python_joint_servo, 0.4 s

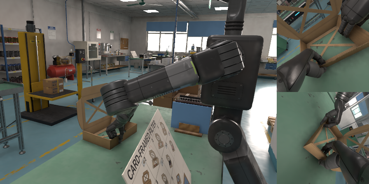R joints 65 36 -96 75 101 -33 -64, 513 -135 23, 23 -5 -97, 11 99 -2, 23, tips 15 37 125, 24 77 125, 6 75 126, -10 40 66, -21 39 60. L joints 66 26 -103 92 37 -56 86, 456 46 17, -16 -11 -98, -99 5 16, 0, tips 13 -39 124, 21 -49 124, 7 -50 123, -10 -43 56, -22 -41 51. Torso joints 387. Base. Camera -7 856 502, 40 -89 -23, -91 -41 4
right.servo_j([1.131, 0.637, -1.667, 1.306, 1.765, -0.572, -1.118])
right.gripper.move(0.023)
right.move_thumb(0.015, 0.037, 0.125)
right.move_index(0.024, 0.077, 0.125)
right.move_middle(0.006, 0.075, 0.126)
right.move_ring(-0.010, 0.040, 0.066)
right.move_little(-0.021, 0.039, 0.060)
left.servo_j([1.158, 0.450, -1.800, 1.598, 0.647, -0.983, 1.509])
left.gripper.move(0.000)
left.move_thumb(0.013, -0.039, 0.124)
left.move_index(0.021, -0.049, 0.124)
left.move_middle(0.007, -0.050, 0.123)
left.move_ring(-0.010, -0.043, 0.056)
left.move_little(-0.022, -0.041, 0.051)
torso.move(0.387)
base.move(0.000, 0.000, 0.000)

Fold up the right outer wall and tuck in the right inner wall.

right.servo_j([1.001, 0.674, -1.494, 1.266, 1.978, -0.585, -1.402])
right.gripper.move(0.000)
right.move_thumb(0.020, 0.073, 0.105)
right.move_index(0.022, 0.057, 0.121)
right.move_middle(0.005, 0.053, 0.118)
right.move_ring(-0.010, 0.040, 0.062)
right.move_little(-0.020, 0.040, 0.056)
left.servo_j([1.139, 0.442, -1.812, 1.572, 0.642, -0.969, 1.507])
left.move_thumb(0.020, -0.076, 0.103)
left.move_index(0.019, -0.035, 0.116)
left.move_middle(0.004, -0.037, 0.115)
left.move_ring(-0.011, -0.043, 0.056)
left.move_little(-0.021, -0.041, 0.051)
